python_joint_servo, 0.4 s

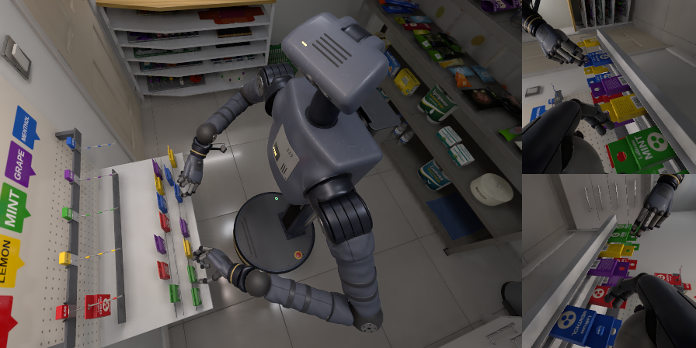R joints -1 43 -27 131 37 -48 -58, 434 -132 104, 70 -2 -71, 3 100 0, 62, tips 14 8 124, 23 85 126, 6 85 125, -10 40 66, -21 39 60. L joints -18 45 -13 129 48 -30 -83, 435 185 104, 85 1 -53, -1 100 0, 58, tips 15 -10 124, 24 -83 125, 6 -83 125, -10 -40 66, -21 -40 59. Torso joints 740. Base. Camera 346 311 948, -23 -42 -88, -94 31 9
right.servo_j([-0.018, 0.746, -0.469, 2.285, 0.654, -0.846, -1.019])
right.gripper.move(0.062)
right.move_thumb(0.014, 0.008, 0.124)
right.move_index(0.023, 0.085, 0.126)
right.move_middle(0.006, 0.085, 0.125)
right.move_ring(-0.010, 0.040, 0.066)
right.move_little(-0.021, 0.039, 0.060)
left.servo_j([-0.319, 0.779, -0.218, 2.251, 0.845, -0.521, -1.454])
left.gripper.move(0.058)
left.move_thumb(0.015, -0.010, 0.124)
left.move_index(0.024, -0.083, 0.125)
left.move_middle(0.006, -0.083, 0.125)
left.move_ring(-0.010, -0.040, 0.066)
left.move_little(-0.021, -0.040, 0.059)
torso.move(0.740)
base.move(0.000, 0.000, 0.000)

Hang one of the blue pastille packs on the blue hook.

right.servo_j([0.024, 0.706, -0.517, 2.134, 0.671, -0.757, -1.079])
right.move_thumb(0.015, 0.008, 0.124)
right.move_middle(0.006, 0.086, 0.125)
left.servo_j([-0.213, 0.783, -0.339, 2.098, 0.913, -0.431, -1.537])
left.move_index(0.024, -0.084, 0.125)
left.move_ring(-0.010, -0.040, 0.065)
